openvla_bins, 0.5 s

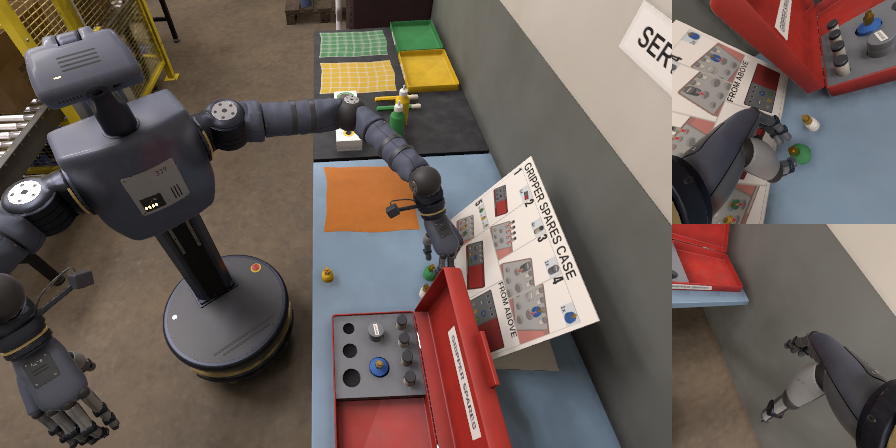R -391 281 616, 4 62 78, 60 61 -52, 96, tips 15 -12 123, 21 106 124, 4 106 125, -13 107 122, -28 104 102. L 251 99 959, 4 62 78, -48 -68 56, 27, tips 15 -27 124, 24 -68 125, 6 -68 124, -10 -40 66, -21 -39 60. Base. Camera 880, -4 -63 -78

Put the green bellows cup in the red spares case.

128 128 128 128 128 128 255 128 128 128 128 128 128 128 128 128 128 128 128 128 128 128 129 137 139 128 128 128 74 128 128 129 128 128 128 129 128 129 129 128 128 128 128 128 128 128 128
